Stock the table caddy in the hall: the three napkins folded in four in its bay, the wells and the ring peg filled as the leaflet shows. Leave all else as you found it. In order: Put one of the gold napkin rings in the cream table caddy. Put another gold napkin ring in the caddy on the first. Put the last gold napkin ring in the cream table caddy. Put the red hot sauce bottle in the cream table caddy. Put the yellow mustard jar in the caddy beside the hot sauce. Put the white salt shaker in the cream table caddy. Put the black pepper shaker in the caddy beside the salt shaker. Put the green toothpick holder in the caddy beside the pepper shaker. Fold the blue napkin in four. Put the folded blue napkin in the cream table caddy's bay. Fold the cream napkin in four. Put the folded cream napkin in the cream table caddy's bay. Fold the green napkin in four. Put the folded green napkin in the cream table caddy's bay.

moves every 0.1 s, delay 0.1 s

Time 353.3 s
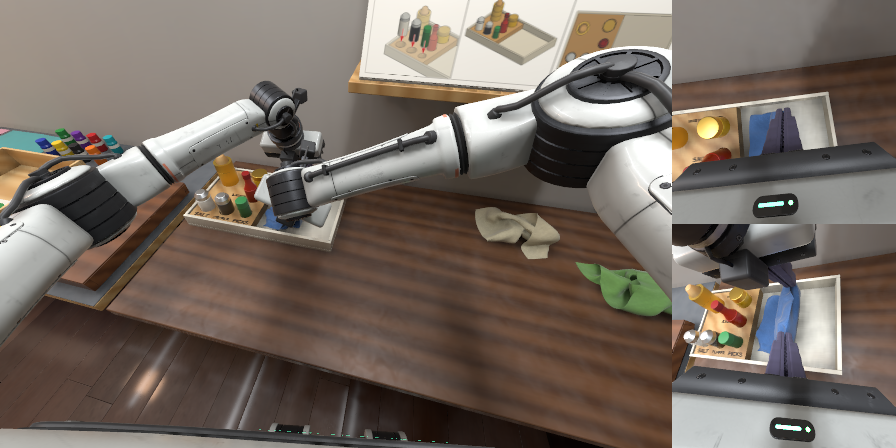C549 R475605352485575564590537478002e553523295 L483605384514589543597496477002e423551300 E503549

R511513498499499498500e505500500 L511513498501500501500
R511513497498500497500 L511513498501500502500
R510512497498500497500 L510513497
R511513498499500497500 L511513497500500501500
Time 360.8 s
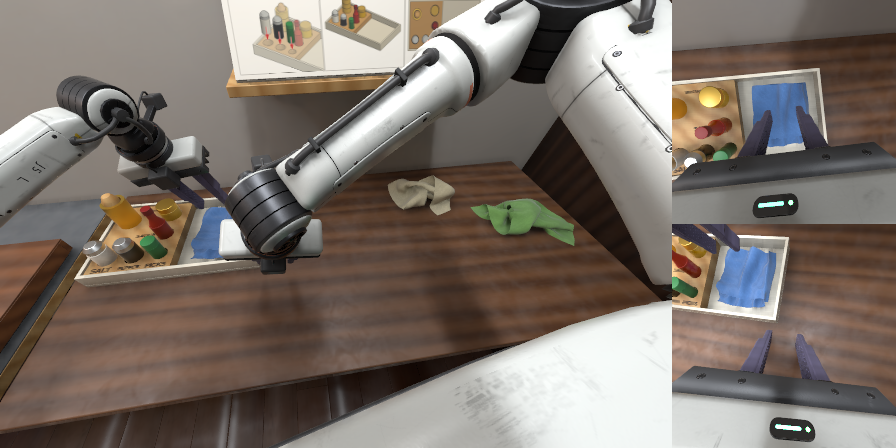C549 R470599313479589540598517514044e547507313 L429596350509594532598486514045e393549261 E481549

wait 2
R507500501499502501500 L500499497500502500500
R515500502498505501500 L501498494500505501500
R526501504496508502500 L503497490499508502500
R536501506495511504500e538500502 L504497486499510503500
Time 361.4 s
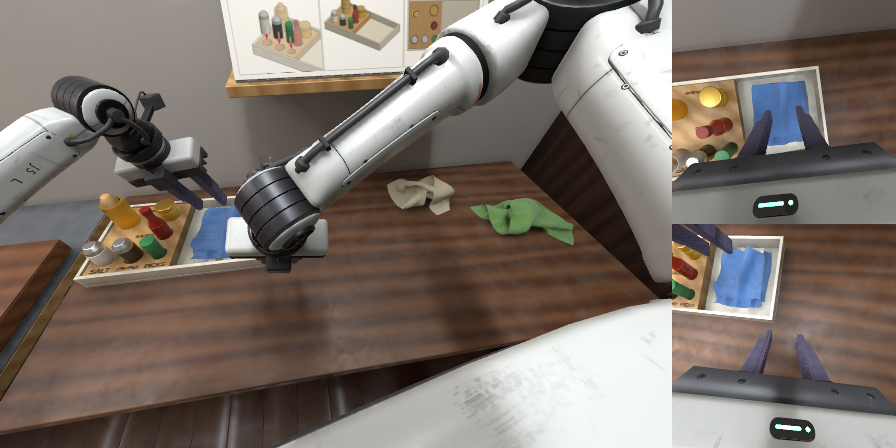C549 R473599313479590539598518511044e550507314 L429596349509594532598486511045e393549260 E481549

R544501507495514504500e546500500 L505496483499512503500
R546500507495514504500e550503497 L505496482499514503500
R547500507494514504500e555506493 L504495482499514503500
R547501507494515504500e555508489 L505495482499514503500
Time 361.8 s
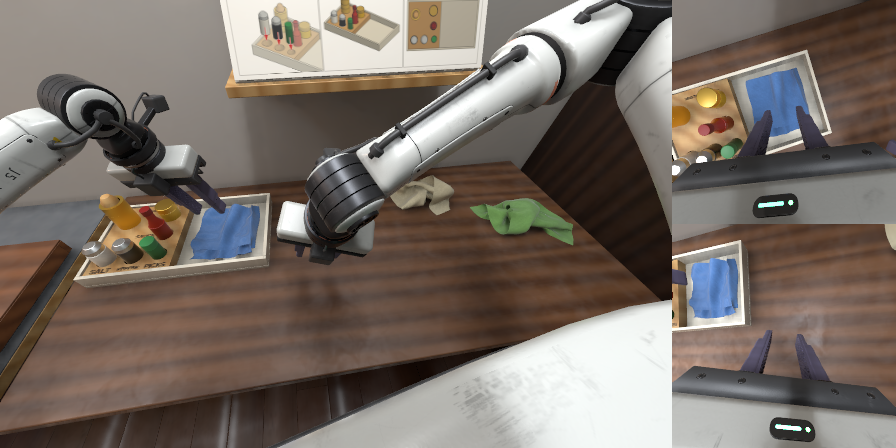C549 R494600317481592535596525488044e577509313 L431594340511595529599492490045e389548257 E481549

R547502507494515504500e554508483 L505495481499514504500
R546501507495515504500 L505495481499513504500
R546500507495515504500 L504496482499513503500
R546500508494515504500 L505496482498514503500
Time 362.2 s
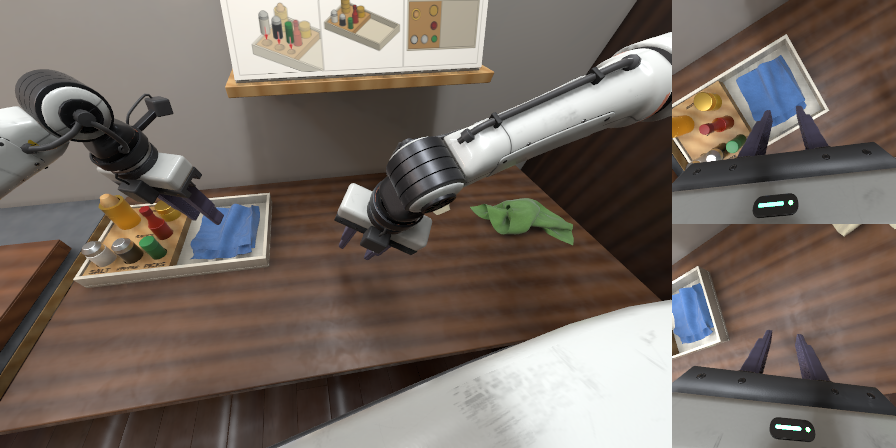C549 R512600319481593532590529467044e595512306 L433592333511596526596497472045e386547254 E481549

R544501510495514504500 L505497482499514503500
R541502512496514504500 L506498483500515502500
R536502515497513504500 L507500484500515501500
R533501518498513504500 L507501486500516501500
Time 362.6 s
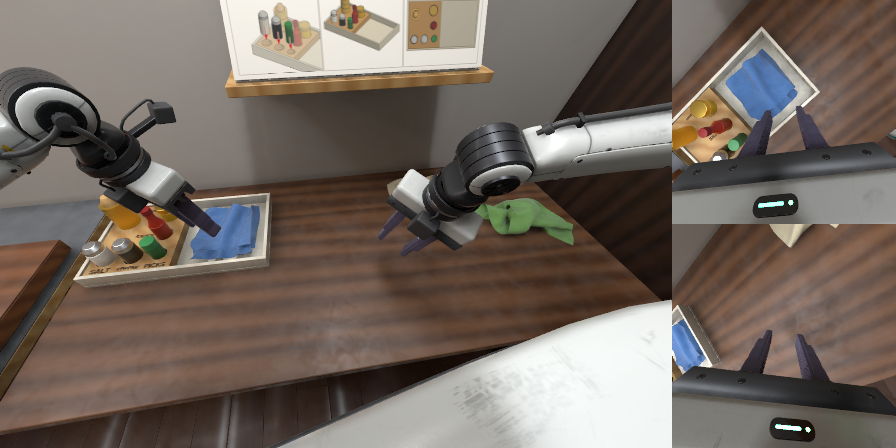C549 R532600323481594529578532446044e617522291 L435590325512596523588501452045e384546252 E481549

R531501520499513504500 L508502486500516501500
R530501521499513504500 L509502486501516501500
R529502520499513504500 L508502486501516501500
R529502520500513504500 L508502486501516500500
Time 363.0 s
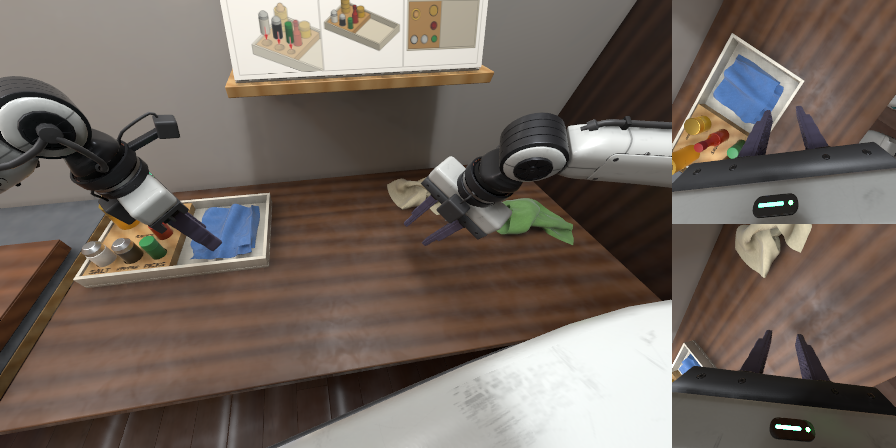C549 R547601333480593530561536429044e628531276 L439591318516596521571504430045e382547248 E481549

R529502521500512504500 L508503487501516500500
R529501521499512504500 L508503487501516501500
R529501520499513504500 L509502486501516501500
R530502520500513504500 L509502486501516500500
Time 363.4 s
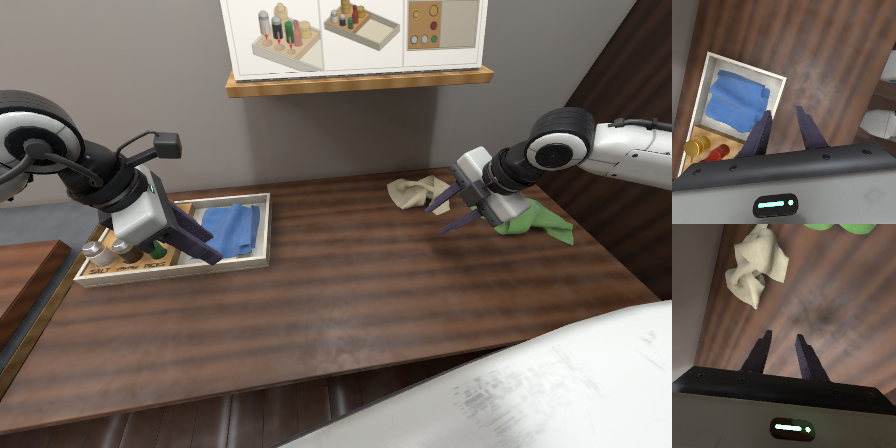C549 R559601341480592533546538420044e630534270 L442592313520596519554505416045e381548247 E481549

R530502520500513504500 L508502486501517500500
R529501520499512504500 L507502486501516501500
R528501519499511504500 L507502487501515501500
R525501517500511504500 L507503488500514500500
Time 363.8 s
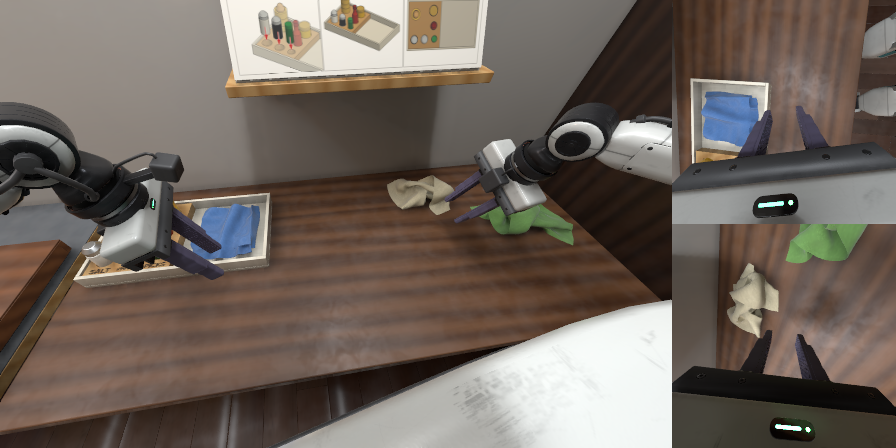C549 R572602350480591535527540412044e632536266 L446593307523596515531508405045e380549245 E481549

R518501513500509503500 L505502491500510500500
R512500509500505502500 L503501494500506500500
R506500504500502500500 L502500497500503500500
hold
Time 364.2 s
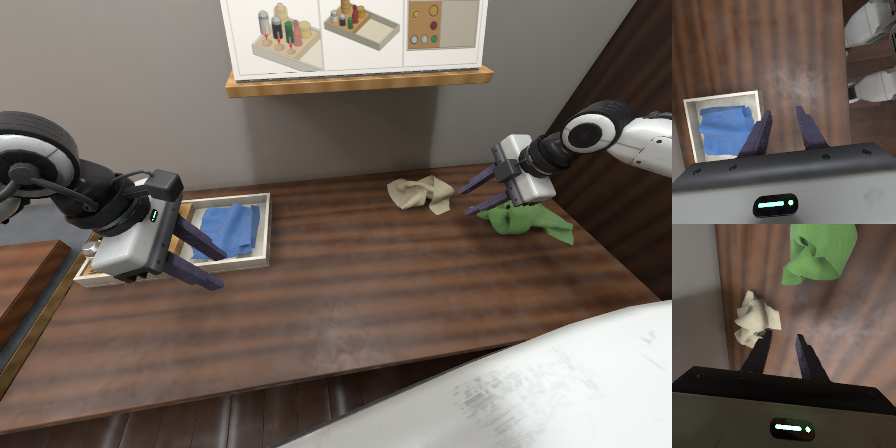C549 R581603355480591537514540409044e632537265 L448594302525596512515508402045e379549244 E481549

R500500500
hold
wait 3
R499501501500498499500
R499501502501496498500
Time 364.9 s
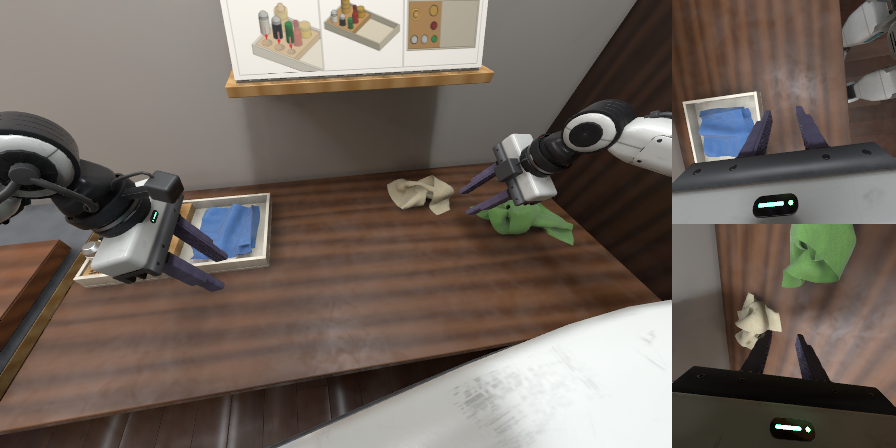C549 R581603356481591537513540409044e632537265 L448594302525596512515508401045e379549244 E481549

R499502503501493495500
R498503503501490493500
R498503504501488492500
R498503505501487492500
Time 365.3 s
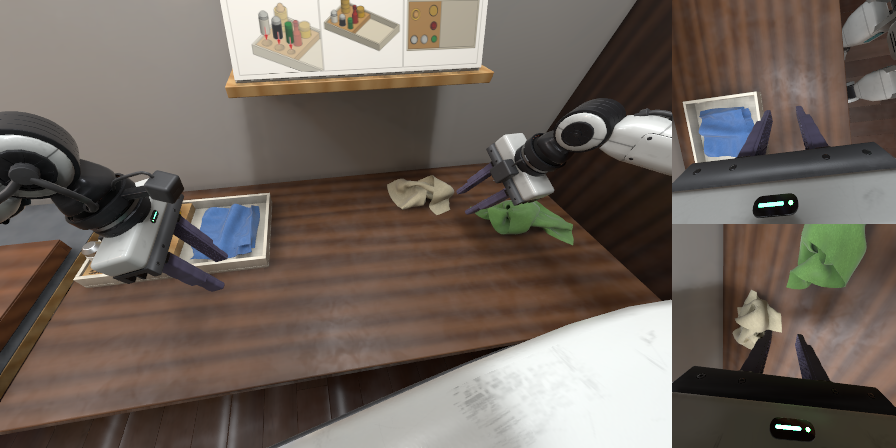C549 R580604357484592536528540413044e631535269 L448594302525596512515508401045e379549244 E481549

R497503505502486492500
R498503505502486492500
R498503505501487491500
R498503505501487491500
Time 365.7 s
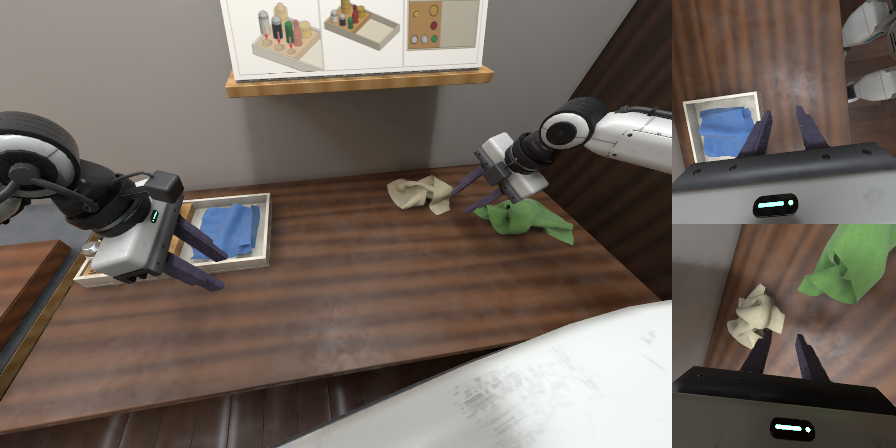C549 R579605359487593536548537421044e629534272 L448594302525596512515508401045e379549244 E481549

R498503505502486492500
R498503505502486492500
R498503505501487491500
R498503506501487491500
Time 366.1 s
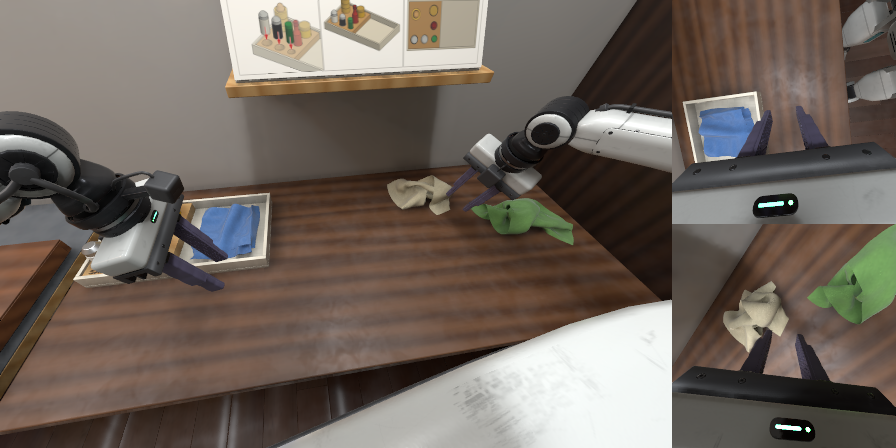C549 R579606361492593535568531434044e627532277 L448594302525596512515508401045e379549244 E481549

R498503506502487492500
R498503505502487492497
R498503505502486491500
R497504506501486491500e494495509
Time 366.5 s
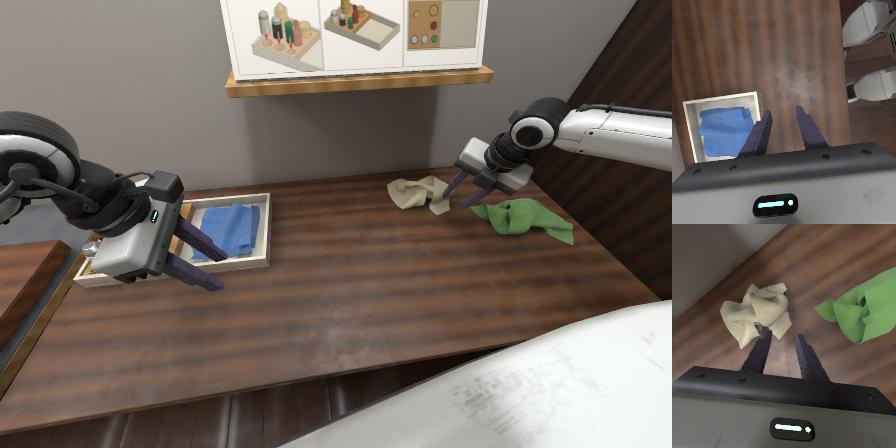C549 R578608364498593537586521453044e624531282 L448594302525596512515508401045e379549244 E481549

R497506507501487492500e494494509
R498507507501486493500e495496507
R498509508500486494500
R498511509500486494500
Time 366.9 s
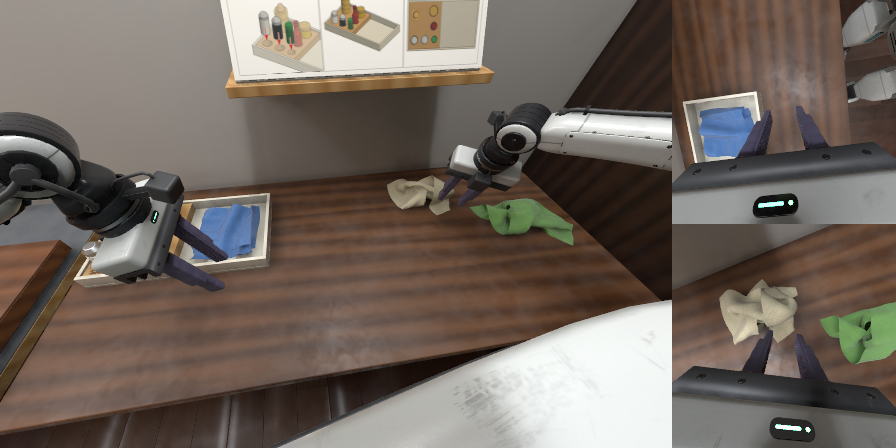C549 R577611367501593538596510473041e622529286 L448594302525596512515508401045e379549244 E481549

R498512508500486494500
R499512508500487495500
R499513508500490496500e496505506
R499513507500494497500
